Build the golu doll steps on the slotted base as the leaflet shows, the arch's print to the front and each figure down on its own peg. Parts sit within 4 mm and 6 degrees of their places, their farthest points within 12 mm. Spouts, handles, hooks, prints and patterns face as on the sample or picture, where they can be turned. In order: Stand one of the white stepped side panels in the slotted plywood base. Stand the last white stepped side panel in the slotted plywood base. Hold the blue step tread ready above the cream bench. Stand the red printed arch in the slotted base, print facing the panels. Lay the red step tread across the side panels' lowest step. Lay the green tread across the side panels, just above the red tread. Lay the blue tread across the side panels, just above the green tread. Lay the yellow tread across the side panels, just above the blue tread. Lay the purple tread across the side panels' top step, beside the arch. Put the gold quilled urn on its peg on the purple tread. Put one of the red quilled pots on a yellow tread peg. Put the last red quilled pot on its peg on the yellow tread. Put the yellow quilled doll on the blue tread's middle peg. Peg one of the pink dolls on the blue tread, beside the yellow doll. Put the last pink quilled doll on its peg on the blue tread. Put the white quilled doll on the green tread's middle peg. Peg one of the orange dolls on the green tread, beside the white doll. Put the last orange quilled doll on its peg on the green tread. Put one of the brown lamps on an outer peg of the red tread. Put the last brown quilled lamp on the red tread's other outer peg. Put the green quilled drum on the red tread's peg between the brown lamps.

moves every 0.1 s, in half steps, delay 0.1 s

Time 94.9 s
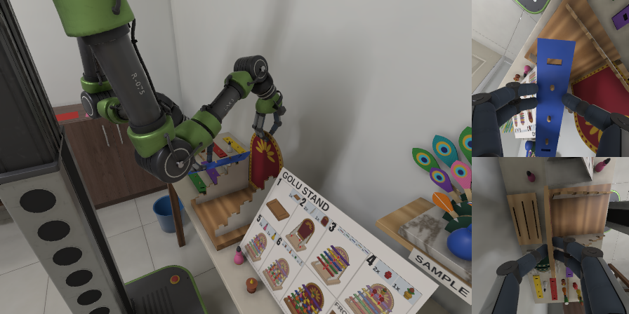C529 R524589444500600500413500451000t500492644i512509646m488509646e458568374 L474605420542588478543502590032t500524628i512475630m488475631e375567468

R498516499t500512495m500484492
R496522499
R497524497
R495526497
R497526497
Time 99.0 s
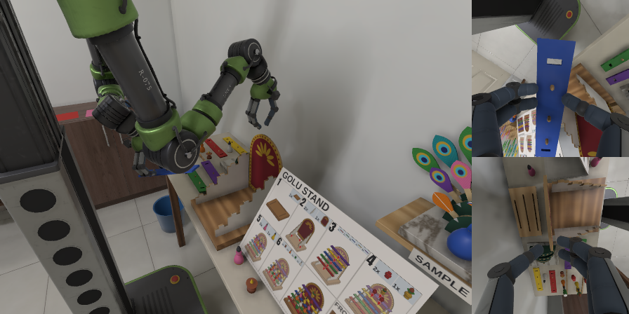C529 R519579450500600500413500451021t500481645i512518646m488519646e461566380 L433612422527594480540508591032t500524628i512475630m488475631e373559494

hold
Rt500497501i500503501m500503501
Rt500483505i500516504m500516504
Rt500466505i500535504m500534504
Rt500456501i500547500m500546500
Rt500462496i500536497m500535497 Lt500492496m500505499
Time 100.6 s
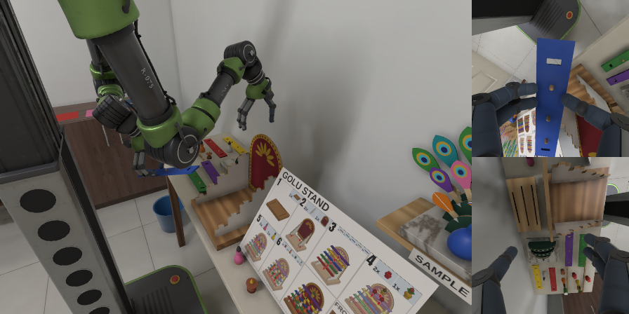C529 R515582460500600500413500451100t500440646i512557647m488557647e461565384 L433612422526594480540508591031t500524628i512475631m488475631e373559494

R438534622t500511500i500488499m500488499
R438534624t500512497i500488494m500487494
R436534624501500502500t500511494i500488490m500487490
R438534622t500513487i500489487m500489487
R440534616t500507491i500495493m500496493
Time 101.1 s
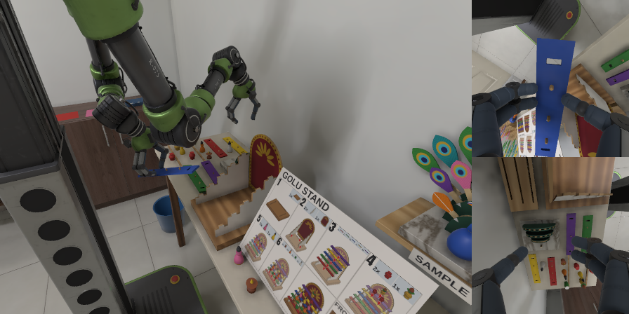C529 R503590486499600498413498451062t500458641i512537639m488537639e460560398 L433612422526594480540508591031t500524628i512475631m488475631e373559494

R444532609t500504494i500497495m500498495 Lt500494498i500506498m500506498
R454524587500500500500t500501500i500499499m500500499
R466516563t500506499i500496498m500495498
R480508536t500502500i500499500m500499500
Rt500505498i500497499m500496499
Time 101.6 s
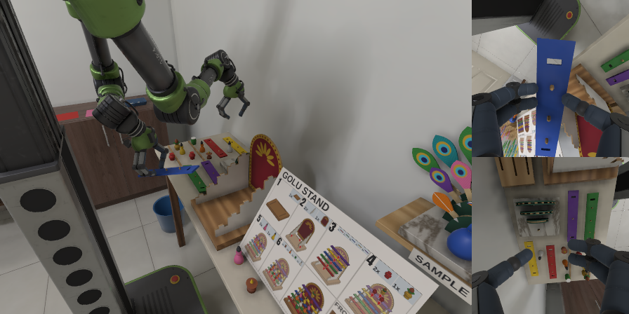C529 R493595505498600497413497451047t500467634i512531632m488531632e459551413 L433612422526594480540508591031t500524628i512475631m488475631e373559494

Rt500508496i500494498m500494498
Rt500509496m500494498
Rt500496498i500503500m500504500
Ri500506501
hold
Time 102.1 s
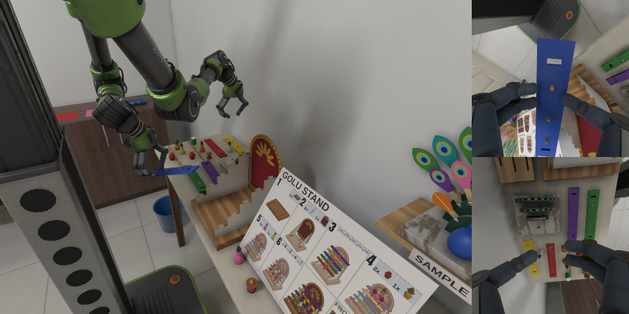C529 R493596506498600498413498451040t500471630i512529631m488529631e459550415 L433612422526594480540508591031t500524628i512475631m488475631e373559494

Rt500497500
R501498496
hold
hold
R499498496
hold
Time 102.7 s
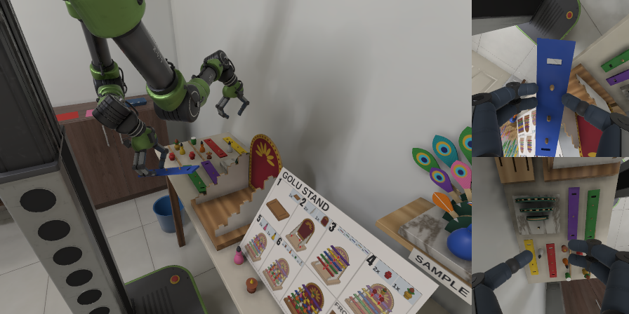C529 R493596506498600498413497451048t500467630i512532631m488532631e459550415 L433612422526594480540508591031t500524628i512475631m488475631e373559494

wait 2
B500503500
B500511500
B500522500
B500534500
B500544501
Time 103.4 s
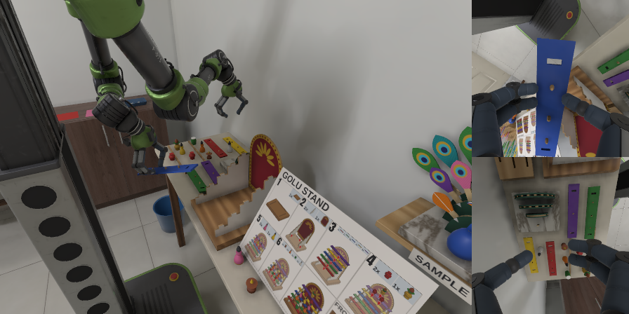C529 R491595510498600499413497451048t500467630i512532631m488532631e457550419 L430612426526595480540508591031t500524628i512475631m488475631e371559498

B500552501
B501556501
R498500499 B501558500
B500556501
B500551501
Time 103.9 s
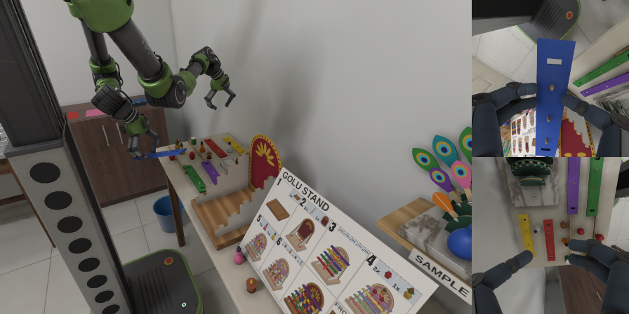C529 R476596536498600498413497451048t500467630i512532631m488532631e444550442 L416612452526594480540508591031t500524628i512475631m488475631e358559521

B500543501
B500535500
B500524500
B500512500
hold
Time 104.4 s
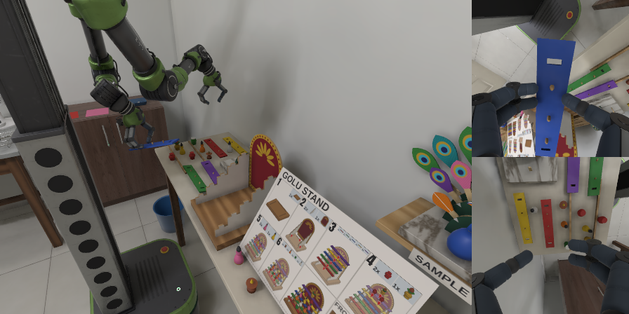C529 R467596553498600498413498450048t500467630i512532631m488532631e434551460 L407612469527594480540508591031t500524628i512475631m488475631e348560539

hold
hold
hold
hold
hold
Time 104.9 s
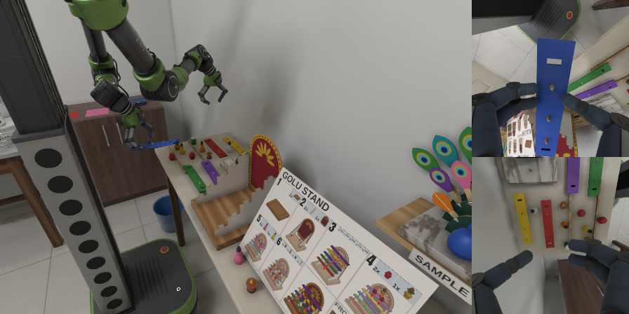C529 R467596552498600498413497450048t500467630i512532631m488532631e433550461 L407612468526594480540508591031t500524628i512475631m488475631e347560540

hold
hold
hold
hold
hold
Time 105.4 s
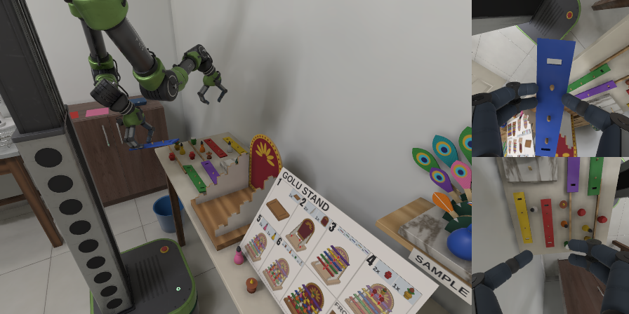C529 R467596552498600498413497450048t500467630i512532631m488532631e433550461 L407612468526594480540508591031t500524628i512475631m488475631e347560540

hold
hold
R499504498 L499504498
R499514496e500514500 L499514496e500514500
R499528496e500530500 L499528496e500530500
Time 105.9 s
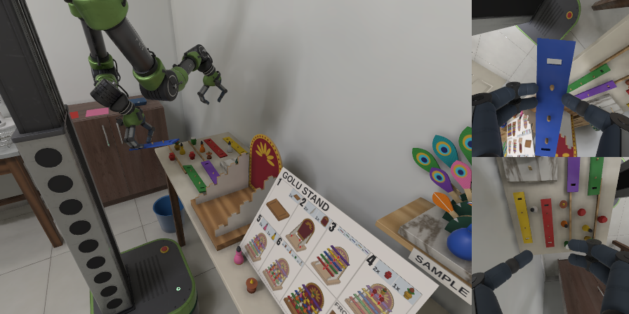C529 R467596553498600498413498450048t500467630i512532631m488532631e433550461 L407612468526594480540508591031t500524628i512475631m488475631e347559540

R499544496e500546500 L501544496e498546499
R501556498e500552500 L501558498e498552499
R501564498e500554500 L501566498m500506497e498554499
R501562498e500554500 L499562498e500554500
R499556496e500554500 L499558498e500554500
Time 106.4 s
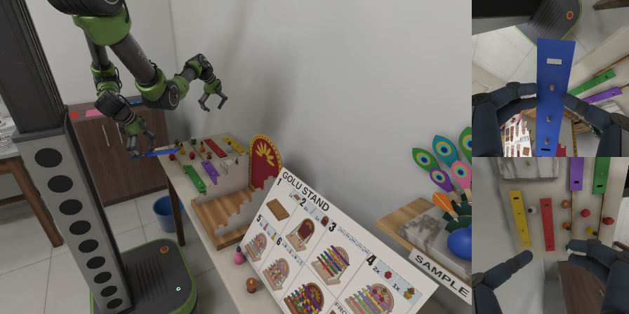C529 R467606552498600498413497450048t500467630i512532631m488532631e433558461 L407622468526594480540508591031t500524628i512475631m488475631e347567540

R499552496e500554500 L499554498e500554500
R499550498e500554500 L499552498e498554499
R499550498e499554502 L499552498e498554499
R499554498e499554502 L499554498e498554499
R499552498e500554500 L499554498e500554500
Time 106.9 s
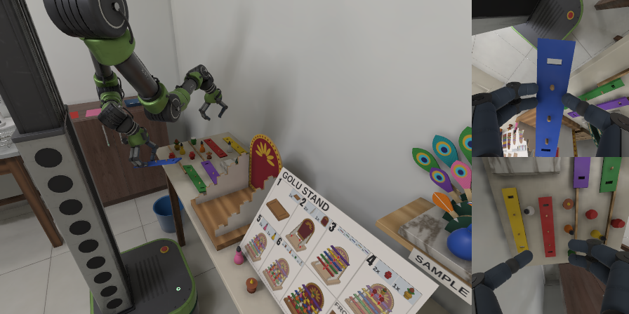C529 R467618552498600498413497450048t500467630i512532631m488532631e433570461 L407634468526594480540508591031t500524629i512475631m488475631e347579540

R499554498e500554500 L499554498e500554500
R501550498e501554502 L499550498e498554499
R501552498e501554502 L501552498e498556499
R501548498e501554502 L501550498e498556499
R499540498e501554502 L501542498e498554499
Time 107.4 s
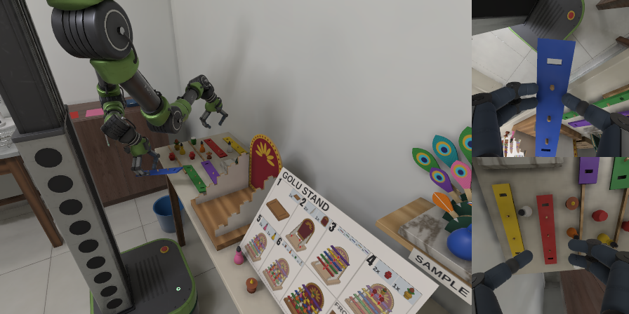C529 R467629552498600498413497450048t500467630i512532631m488532631e433581461 L407645468526594480540508591031t500524629i512475631m488475631e347590540

R499524498e499538502 L499526498e500538500
hold
hold
hold
R499504496
R501518496
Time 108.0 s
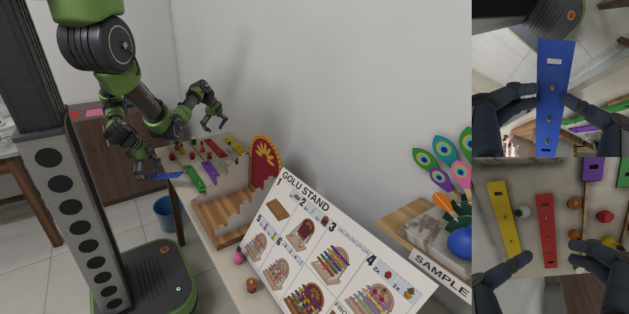C529 R467633552498600498413498450048t500467630i512532631m488532631e433588461 L407649468526594480540508591031t500524629i512475631m488475631e347597540

R503538495
R508566494
R508588492502502501500
R509588490
R506574491
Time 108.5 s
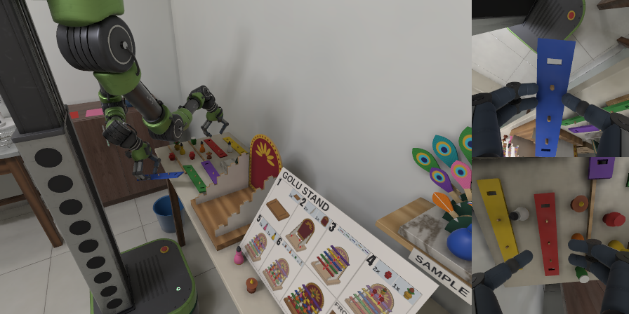C529 R468642552498600498413497451048t500467630i512532631m488532631e433588460 L407649468526594480540508591031t500524629i512475631m488475631e347597540

R504546493
R501522496
hold
hold
hold
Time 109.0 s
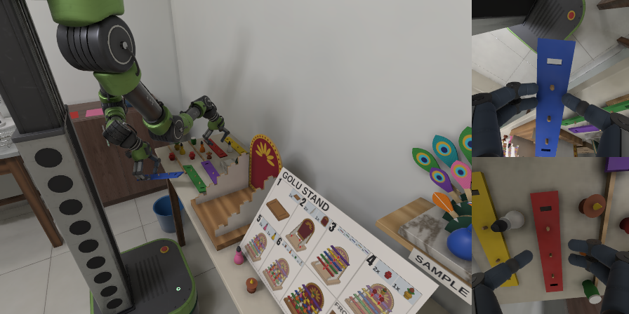C529 R469652551498600499413498451048t500467630i512532631m488532631e434589460 L407649468526594480540508591031t500524629i512475631m488475631e347597540

R499510498499500502500
R499524498
R499540498
R499550498
R498546499
R499538498
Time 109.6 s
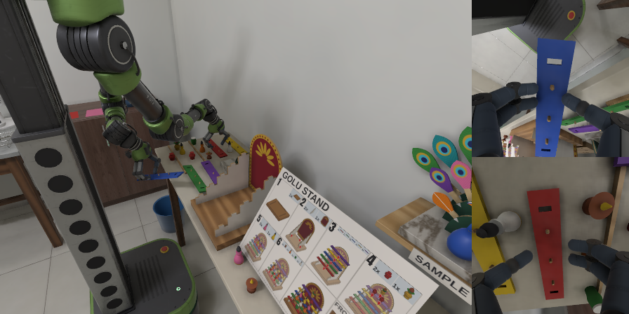C529 R469657551497600498413496451048t500467630i512532631m488532631e434588461 L407649468526594480540508591031t500524629i512475631m488475631e347597540

R499522498
hold
R501502498
hold
Rt500505499i500495499m500495499
hold
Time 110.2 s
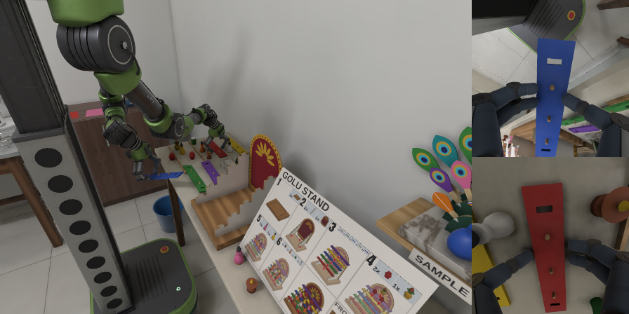C529 R469662551497600498413497451048t500467630i512532631m488532631e434587462 L407649468526594480540508591031t500524629i512475631m488475631e347597540

Rt500505500
Rt500505500i500495500m500495500
Rt500505500i500495500m500495500
Rt500501500i500499500m500500501
Rt500503498i500499499m500499499
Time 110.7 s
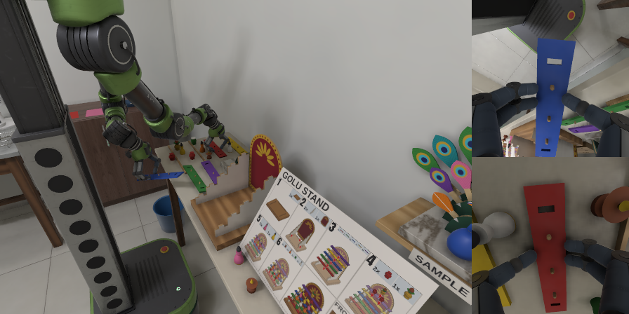C529 R469662551497600498413497451036t500473630i512526631m488526631e434587462 L407649468526594480540508591031t500524629i512475631m488475631e347597540

Ri500499499
R499500498t500504498i500497499m500497499
R499496498
R499494498
R499494498t500503500i500497499
R501492498t500503499i500497499m500497499
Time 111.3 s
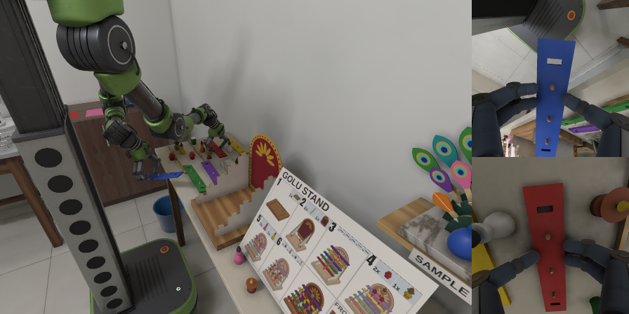C529 R469662551497600498413497451032t500476628i512525630m488525630e434587461 L407649468526594480540508591031t500524629i512475631m488475631e347597540

R501492498t500504499i500496499m500496499
R501492498t500505498
R499494498t500506498i500495499
Rt500507497m500495498
hold
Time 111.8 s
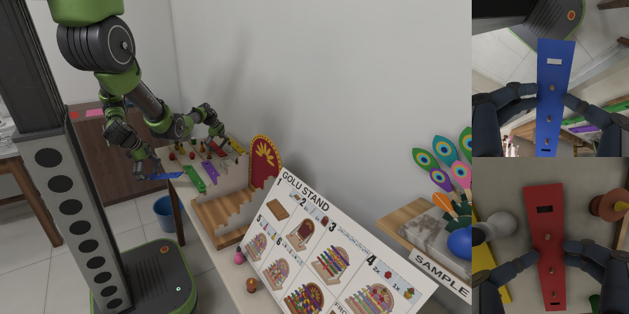C529 R469661551497600498413497451032t500476628i512525631m488525630e434587461 L407649468526594480540508591031t500524629i512475631m488475631e347597540

hold
R499482498
R499464498
R499438498
R498418493
R495398480
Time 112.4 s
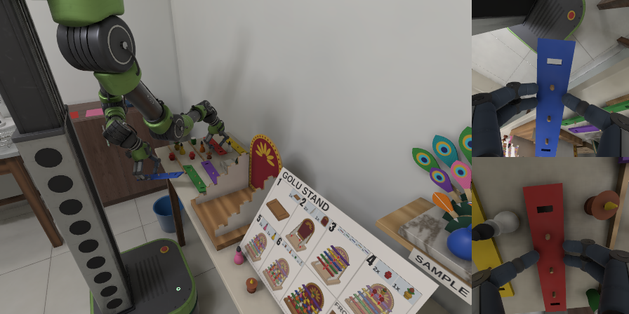C529 R469656551497600498413497451032t500476628i512525631m488525630e434588460 L407649468526594480540508591031t500524629i512475631m488475631e347597540

R489390462
R483402433
R475424408
R470454388
R469476384
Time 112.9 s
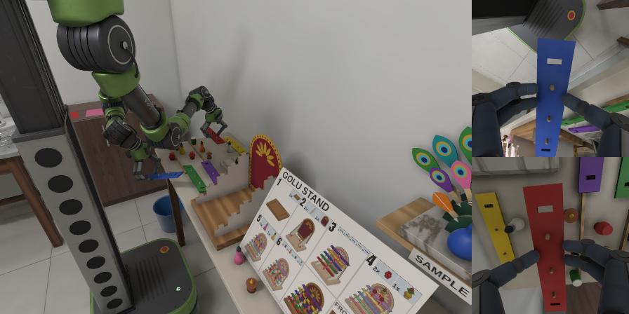C529 R466637543497600499413497451032t500476628i512525631m488525630e432594452 L407649468526594480540508591031t500524629i512475631m488475631e347597540

R473492402
R478498426
R487500455
hold
hold
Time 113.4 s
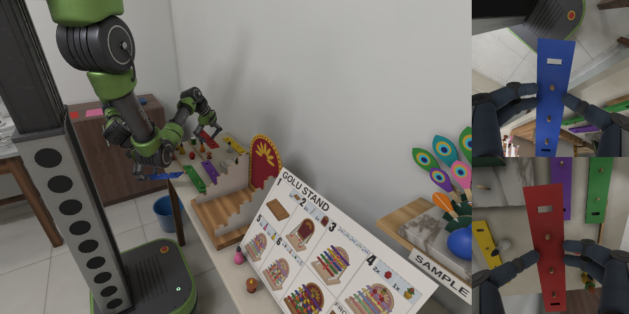C529 R461634525497600499413497451032t500476628i512525631m488525630e428601436 L407649468526594480540508591031t500524629i512475631m488475631e347597540

hold
hold
B499497500
B497486500
B493471499
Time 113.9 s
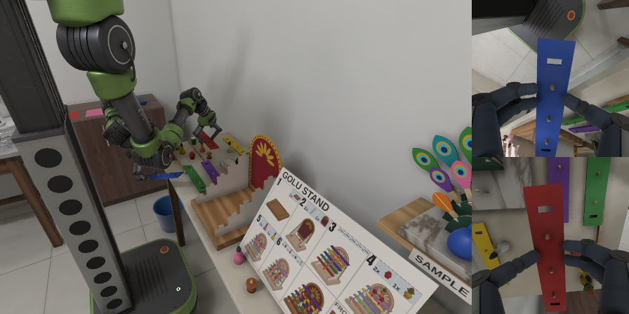C529 R461634524497600498413497451032t500476628i512525631m488525630e428602435 L407649468526594480540508591031t500524629i512475631m488475631e347597540

B490457499
B487447499
B486441499
B485441499
B487446499
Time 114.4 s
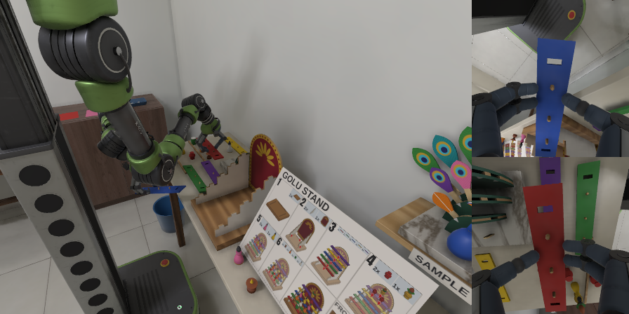C529 R469634498497600499413497452032t500476628i512525631m488525630e434602413 L415649442526594480540508591031t500524629i512475631m488475631e354597517

B489455500
B492467500
B495482500
hold
hold
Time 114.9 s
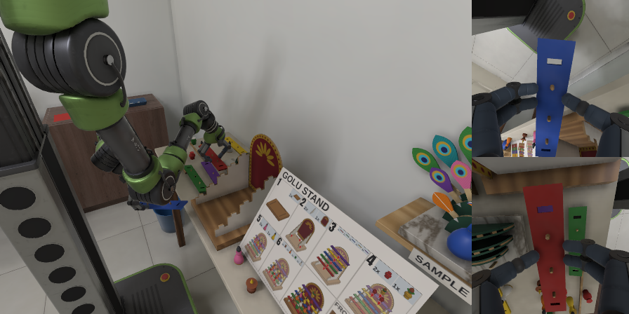C529 R474634479497600499413497452032t500476628i512525631m488525630e440602393 L419649424526595480540508591031t500524629i512475631m488475631e359597497

hold
hold
hold
hold
R494490482 B500500500
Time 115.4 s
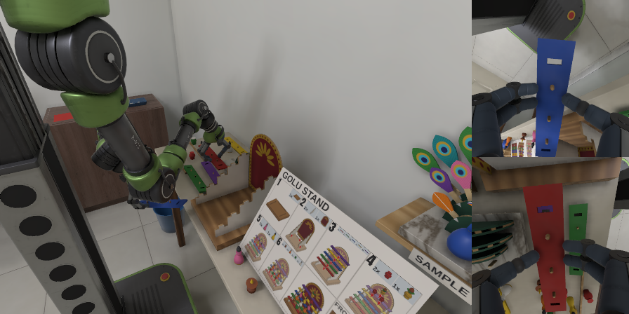C529 R473634481497600498413497452032t500476628i512525631m488525630e439602393 L419649425526594480540508591031t500524629i512475631m488475631e359597497

R489480470499500498500
R483466441497500495500
R478456413495500495500
R479452385
R481454369497502495500
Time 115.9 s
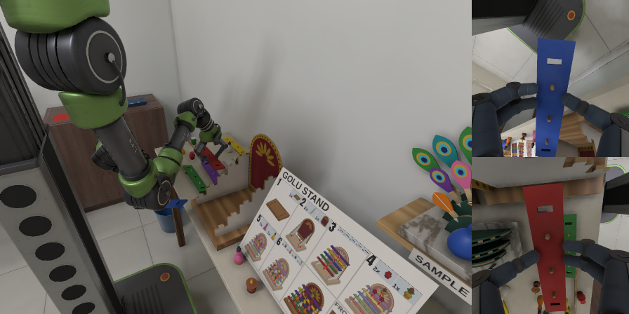C529 R471629472499600497413498452032t500476628i512525631m488525630e438604387 L419649426526594480540508591031t500524629i512475631m488475631e359597497

R488464358
R493474355499500498500
R500486353
R504498354500498500500
R510510354502498501500
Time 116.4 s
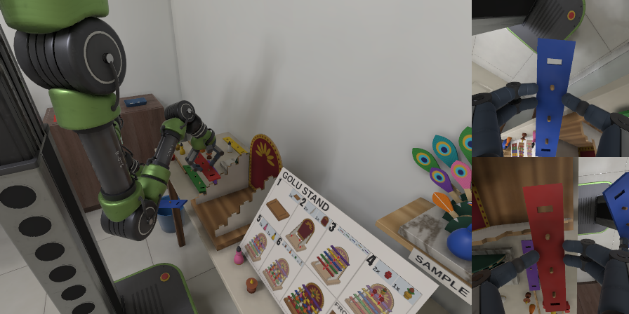C529 R469623443501600497412499452032t500476628i512525631m488525630e433607366 L419649425526594480540508591031t500524629i512475631m488475631e359597497

R514522357504498501500
R518540362 Lt500494498i500506497
R523556374503500503500
R527572400503500503500
R527580429
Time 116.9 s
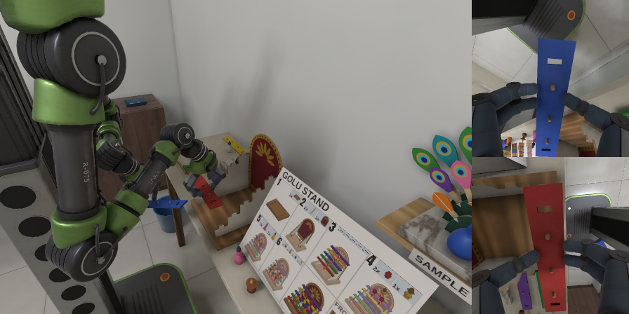C529 R473630416500600499413499451032t500476628i512525631m488525630e419603339 L419649425526594480540508591031t500525629i512476630m488476630e359597497

R523576461
R517560482
R512536495
hold
R502506501502500499500
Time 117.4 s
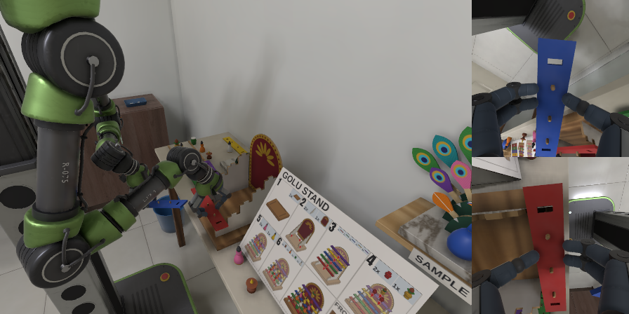C529 R477642409499600500413499451032t500476628i512525631m488525630e409600334 L419649425526594480540508591031t500525629i512476630m488476630e359597497

hold
hold
R498500499500500500500
hold
R500500500
R503502503498500499500
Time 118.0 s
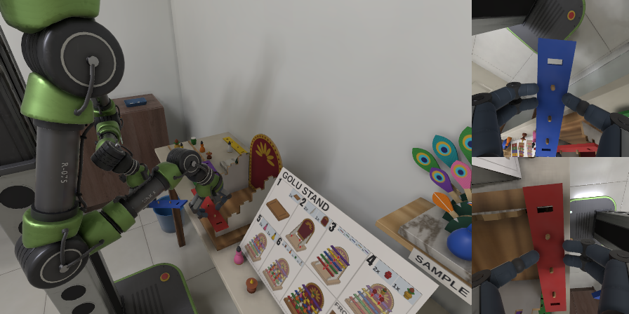C529 R477643409499600501413500451032t500476628i512525631m488525630e408599333 L419649425526594480540508591031t500525629i512476630m488476630e359597497

R507506506t500508496m500495499
R508512508496498499500
R507516506
R503516503
R502514501
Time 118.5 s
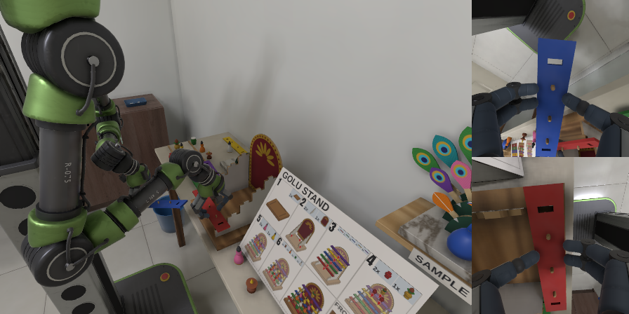C529 R478645410500600499413499450032t500477628i512526631m488526631e410600335 L419649425526594480540508591031t500525629i512476630m488476630e359597497

R500510500
hold
R498508499500500500500t500506498i500493497
hold
hold
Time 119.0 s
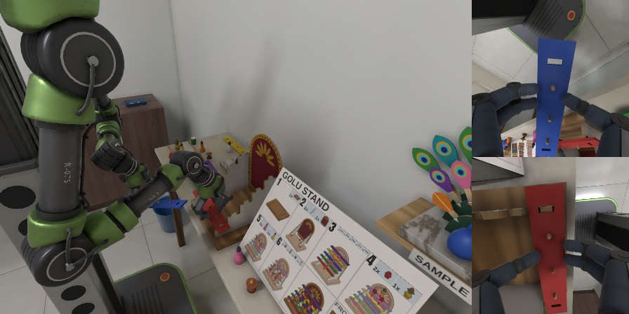C529 R479646410500600499413500450032t500477627i512526631m488526631e410600335 L419649425526594480540508591031t500525629i512476630m488476630e359597497

hold
R499500498
R499496498 Lt500492497i500504499
R498490499
R498486499
R500486500
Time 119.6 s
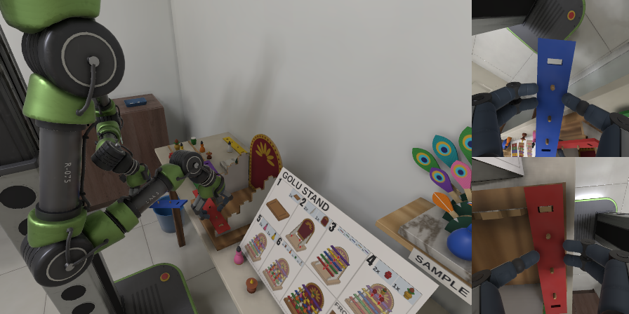C529 R478645410500600499413500450031t500477628i512525631m488526631e410600335 L419649425526594480540508591031t500525629i512475631m488476630e359597497

hold
Rm500492497
hold
hold
R498498499496500499500
R498498501492502500500
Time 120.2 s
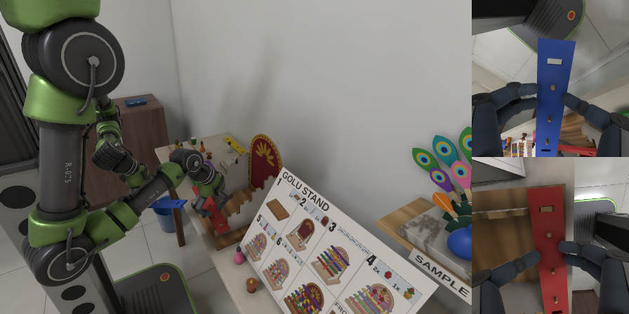C529 R478644410500600499413500450028t500478628i512519629m488526632e410600335 L419649425526594480540508591031t500524629i512475631m488476630e359597497

R497498503485502500500
R497498503481502501500
R497498503481502501500
R497498503485500502500
hold
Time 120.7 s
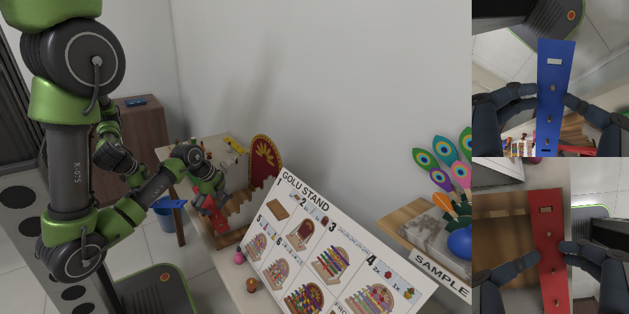C529 R478644410500599489413494451028t500478628i512519629m488526632e415602337 L419649425526594480540508591031t500524629i512475631m488476630e359597497

R498498501496500501500
hold
hold
hold
R496498499494502498500
R496496501488502497500
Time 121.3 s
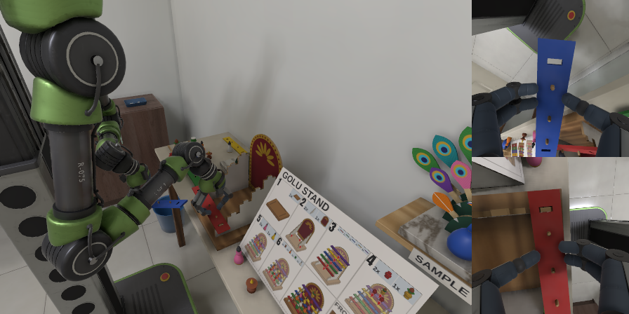C529 R478644410499599486413492451028t500478628i512519629m488526632e417603339 L419649425526594480540508591031t500524629i512475631m488476630e359597497

R496494501485502496500
R498494501485502496500t500506499i500499500m500491496
R498494499488502497500
R498496499
hold
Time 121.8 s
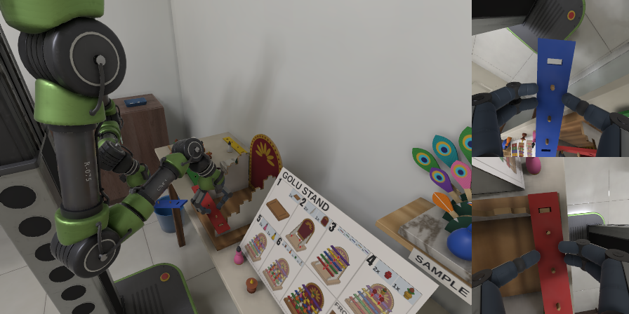C529 R478643410501597477412490453028t500477629i512519629m488526632e420604341 L419649425526594480540508591031t500524629i512475631m488476630e359597497

Lt500492496m500505499
hold
hold
R500504500500502500500
R501510498500504500500
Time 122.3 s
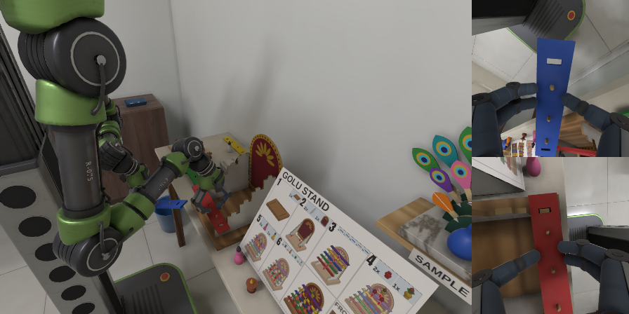C529 R478643410502597476412490453028t500477629i512519628m488526632e420604342 L419649425526594480540508591031t500524629i512475631m488475631e359597497

R501514498
R501514498
R499514498
R499512498
hold
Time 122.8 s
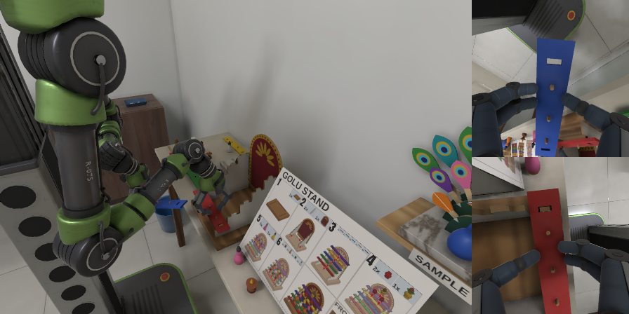C529 R478645410501597476412490454028t500477629i512519628m488526632e420604342 L419649425526594480540508591031t500524628i512475631m488475631e359597497

R498506499
hold
hold
hold
R498506499
